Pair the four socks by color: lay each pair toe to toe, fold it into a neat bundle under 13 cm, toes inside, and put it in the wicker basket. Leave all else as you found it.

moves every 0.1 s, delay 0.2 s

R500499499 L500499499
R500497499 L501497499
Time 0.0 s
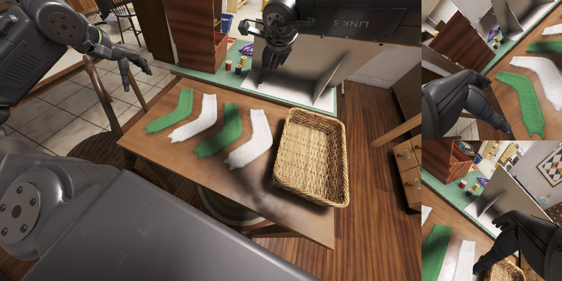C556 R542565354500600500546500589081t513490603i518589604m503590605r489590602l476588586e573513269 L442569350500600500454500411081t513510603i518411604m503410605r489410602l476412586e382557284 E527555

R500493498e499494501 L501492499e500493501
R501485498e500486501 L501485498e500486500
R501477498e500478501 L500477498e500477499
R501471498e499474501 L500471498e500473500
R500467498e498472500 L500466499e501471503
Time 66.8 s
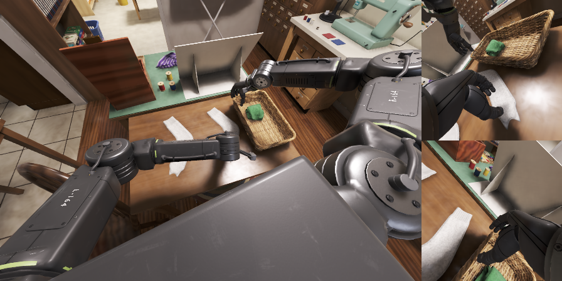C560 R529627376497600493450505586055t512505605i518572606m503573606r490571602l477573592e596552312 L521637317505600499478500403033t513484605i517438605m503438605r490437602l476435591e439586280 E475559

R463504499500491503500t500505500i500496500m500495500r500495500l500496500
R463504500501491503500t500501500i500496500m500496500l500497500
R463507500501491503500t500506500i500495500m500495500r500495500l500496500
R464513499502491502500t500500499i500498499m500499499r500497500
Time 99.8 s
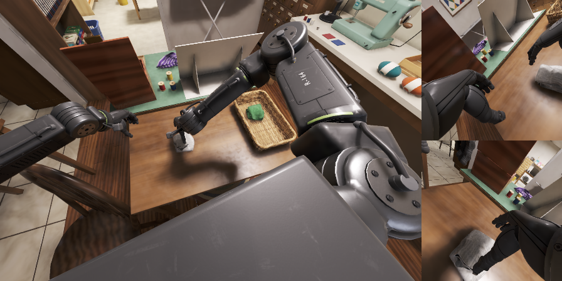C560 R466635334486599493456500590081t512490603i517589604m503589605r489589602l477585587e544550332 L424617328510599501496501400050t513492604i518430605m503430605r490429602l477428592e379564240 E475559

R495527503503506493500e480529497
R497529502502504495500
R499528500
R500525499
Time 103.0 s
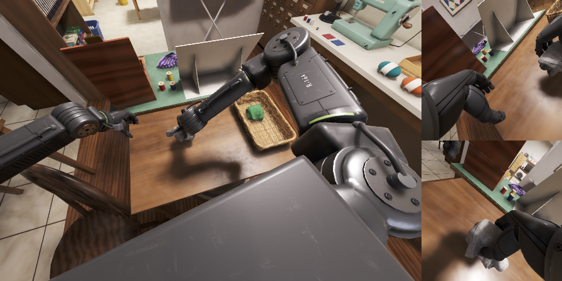C560 R470632336488599496463499593023t513516605i518551605m503551605r489547603l477548592e546552333 L424617328511599501496501400050t513492604i518430605m503430605r490429602l477428592e378564241 E475559

R503496500r500497499
Ri500497500m500498500l500498500
hold
Rt500504500i500496500m500498500r501498500l500498500
Rt500505499r501497500
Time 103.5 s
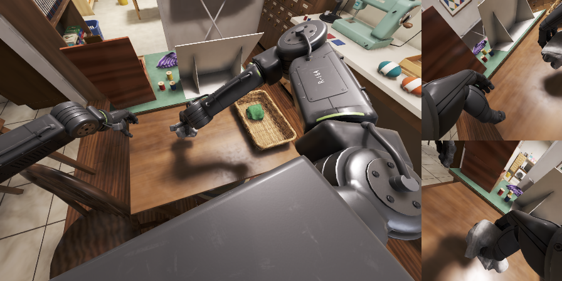C560 R472628336486599494463500593022t513516605i518550606m503550605r489544602l476545592e552549332 L424617328511599500496501400050t513492604i518430605m503430605r490429602l477428592e379564240 E475559

R507499499i500496499m500498499l501498500
R516498500500500499500t500506499i500496499m500497500r500497499
R530497501500501498500
R544495501
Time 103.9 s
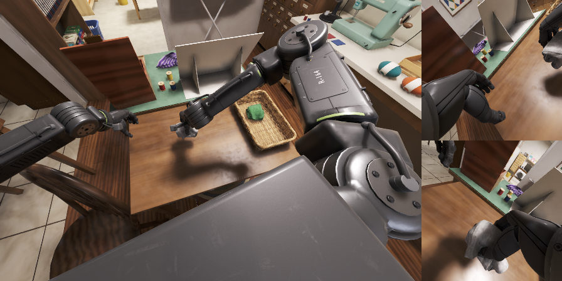C560 R473628336486599494463500593020t513516605i518548606m503548605r490543603l477543592e553549332 L424617328511599500496501400050t513492604i518430605m503430605r490429602l477428592e379564240 E475559

R555495501499501497500l500499499e555502486
R561494501499501497500r500498500e565507480
R563494502499502496500t500507499e567509473
R564493502499502496500i500496499e569509467
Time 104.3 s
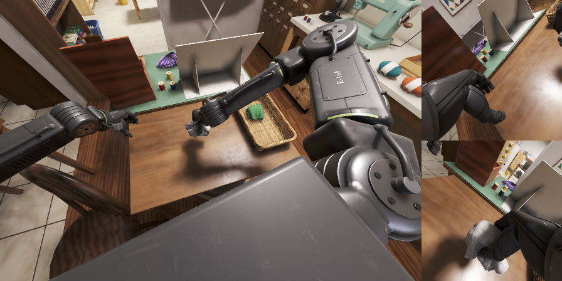C560 R487626337488599494464501593020t513515605i518548606m503547606r489542602l477542592e565547329 L424616328511599500496501400050t513492604i518430605m503430605r490429602l477428592e378563240 E475559

R564495502499502496500r501498499e565509460
R564494502499501496500
R564494502499501496500m500498499
R564495502499501496500i499497499
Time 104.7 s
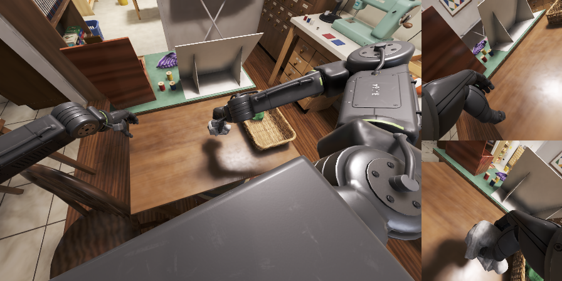C560 R506625338492599493466503594019t513516605i518548606m503547606r489542603l477542591e589552318 L424617328511599500496501400050t513492604i518430605m503430605r490429602l477428592e378564240 E475559

R563494502499501496500
R563494502499502496500
R563494502
R564494502500501496500
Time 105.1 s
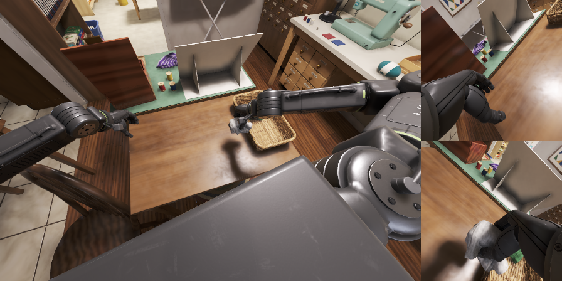C560 R531623339496600492467506594019t513516605i518548606m503547606r489541603l477542591e607554300 L423617328510599500496501400050t513492604i518430605m503430605r490429602l477428592e378564241 E475559

R563496502500501496500
R561500501500501496500
R552512501501501497500
R541524500503501498500
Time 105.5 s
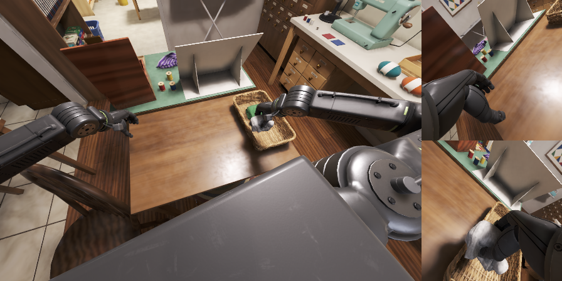C560 R552622340500600492469508595019t513516605i518548606m503547606r489541603l477542591e617556279 L423617328510599500496501400050t513492604i518430605m503430605r490429602l477428592e378564241 E475559

R527536500504501500500e501504491
R514542499505501501500e499506502
R505542500505500501500e497505513
R500539502505500501500e495500523
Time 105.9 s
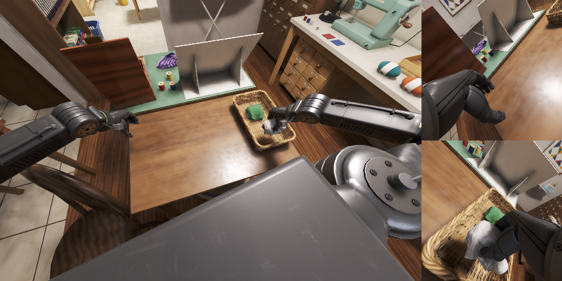C560 R566630340501600495470505595019t513516605i518548606m503547606r489541603l477542591e620557269 L423617328510599500496501400050t513492604i518430605m503430605r490429602l477428592e378564241 E475559

R498532504e494497527
R496524507e492498529
R496518509501500500500e492498527
R496514509e491500525
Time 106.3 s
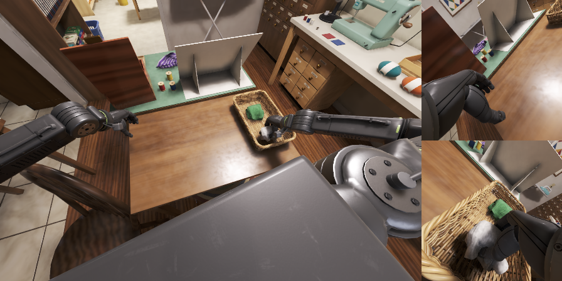C560 R566643341500600499470501595019t513516605i518548606m503547606r489541603l477542591e619557274 L423617328510599500496501400050t513492604i518430605m503430605r490429602l477428592e378564241 E475559

R497510506e493499519
Re496500510
hold
R500501500
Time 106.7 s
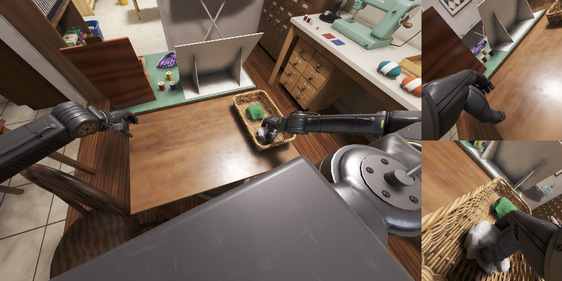C560 R565648344500600500470500595020t512515605i518548606m503546606r489541603l477542591e616557283 L423617328510599501496501400050t513492604i518430605m503430605r490429602l477428592e378564241 E475559

hold
hold
R500500499
hold
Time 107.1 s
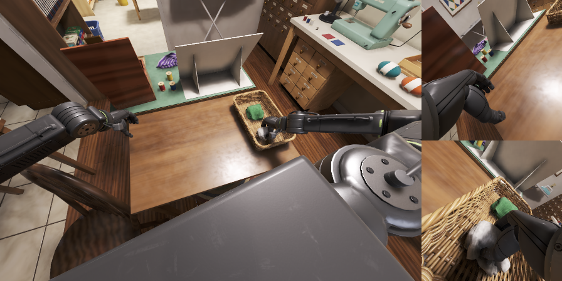C559 R565648345500600500470500595020t512515605i518547606m503546605r489541603l477542591e616557284 L423617328510599501496501400050t513492604i518430605m503430605r490429602l477428592e378564241 E475559

hold
R500500500t501508500
hold
Rt501506500i500501500m500503500r499503501l498504502
Rt501501500i500511501m500512501r499515501l497514503
Rt501496499i500516499m500519500r499523500l499524501
Rt501495499i500518498m500515499r500525499l502524499
Ri500513498m500512499r501514499
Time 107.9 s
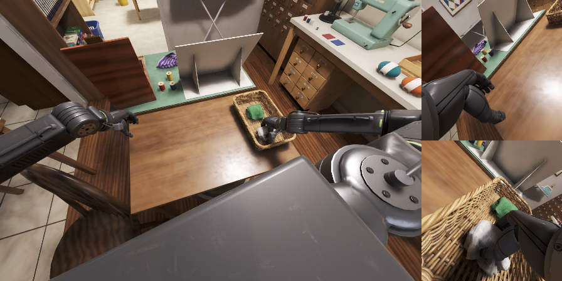C559 R565648345500600500470500595024t512514605i518551607m503551606r489546604l475547593e616557284 L423617328510599501496501400050t513492604i518430605m503430605r490429602l477428592e378564241 E475559

Rt501496500i500507500r501506499
Rm500503500
Rl500501499
Rt501497500i500499500
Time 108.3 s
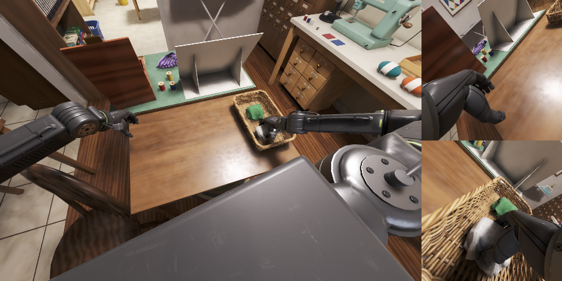C560 R565648345500600500470500595046t512511604i518569605m503568605r489569602l477570592e616557284 L423617328510599500496501400050t513492604i518430605m503430605r490429602l477428592e378564241 E475559

Rt501496500i500501500m500502500r500502500l500502500
Rt501490500i500506500m500507500r500507500l500506500
R500499499t501494500i500501500m500501500r500502500l500501500
R500498499t501490500i500505500m500505500r500505500l500504499e500497503
R500496499t500487499i500509500m500509500r500509500l500508497e500496502
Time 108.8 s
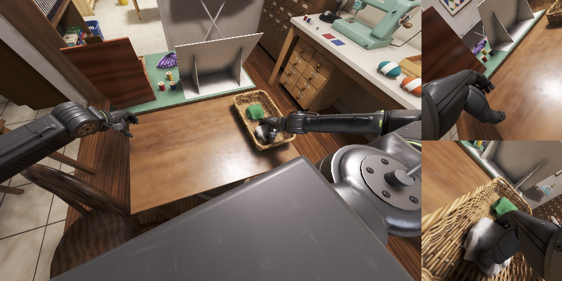C560 R565648345500600500470500595051t513507604i518571606m503571605r489571602l477574592e616557283 L423617328510599500496501400050t513492604i518430605m503430605r490429602l477428592e378564241 E475559

R500483499499500500500t500486498i500511500m500511500r500510500l500509497e503493495
R500465500497500499500t499497500i500502500m500503500r500502500l500502499e507491485
R499450500495500498500t499501501i500503500m500503500r500503500l500502499e509489479
R496444499494499498500m500502500l500502499e508490481
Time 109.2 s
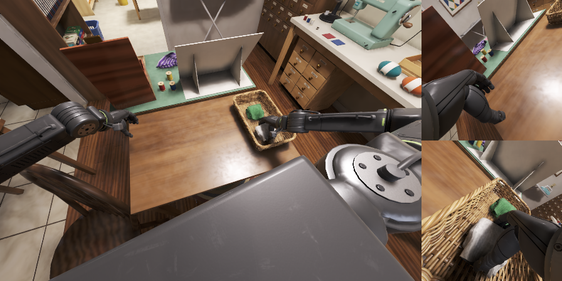C560 R565645345500600499470501595078t513491603i518582606m503581605r489582603l477582589e616556283 L423617328510599500496501400050t513492604i518430605m503430605r490429602l477428592e378564241 E475559

R487446498493499498500t500497500i500507499m500509500r500507500l500506497e503495491
R476450498493500498500t500496499i500506499r500507500l500506497
R465458498494500498500l499505497
R458466498495500498500
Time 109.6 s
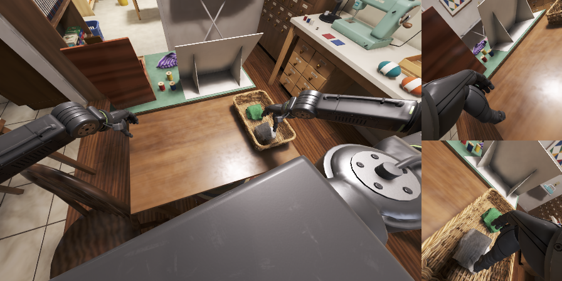C560 R563628345502600492470508595081t512491604i518586605m503587606r489586603l477583588e618552277 L423617328510599501496501400050t513492604i518430605m503430605r490429602l477428592e378564241 E475559

R461476498
R470484498498500499500
R482491498
hold
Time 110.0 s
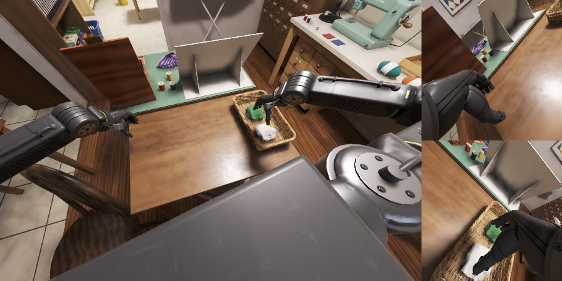C560 R552617344504599487470514594081t512489603i518587605m503590605r489590603l477585587e616553284 L423617328510599500496501400050t513492604i518430605m503430605r490429602l477428592e378564241 E475559

R497498499
hold
hold
R500499499
hold
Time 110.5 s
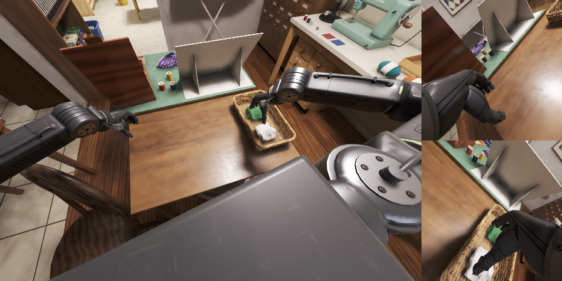C560 R547615344505599486470515594081t512489603i518587605m503590605r489590603l477585587e614553287 L423617328510599500496501400050t513492604i518430605m503430605r490429602l477428592e378564241 E475559

hold
R500498498
hold
hold
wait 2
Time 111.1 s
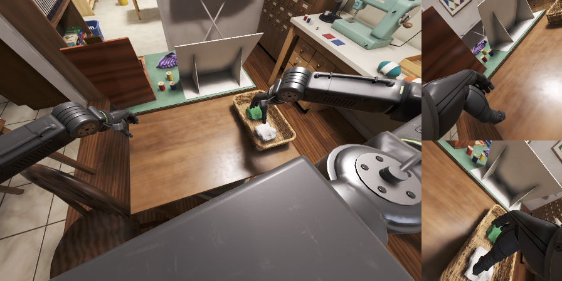C560 R547615344504599486470515594081t512489603i518587605m503590605r489590603l477585587e615553287 L423617328510599500496501400050t513492604i518430605m503430605r490429602l477428592e378564241 E475559

hold
hold
hold
hold
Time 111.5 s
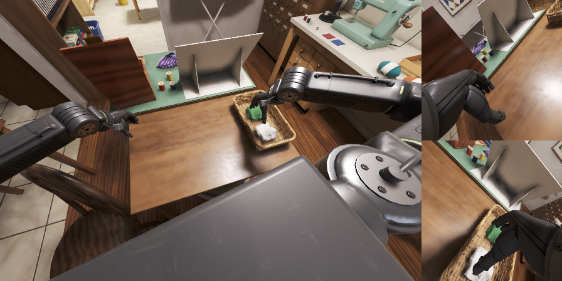C560 R547615344504599486470515594081t512489603i518587605m503590605r489590603l477585587e615553287 L423617328510599500496501400050t513492604i518430605m503430605r490429602l477428592e378564241 E475559

hold
hold
hold
hold
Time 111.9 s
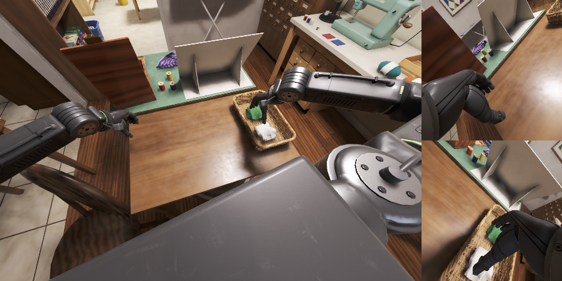C560 R547615344504599486470515594081t512489603i518587605m503590605r489590603l477585587e615553287 L423617328510599500496501400050t513492604i518430605m503430605r490429602l477428592e378564241 E475559

done
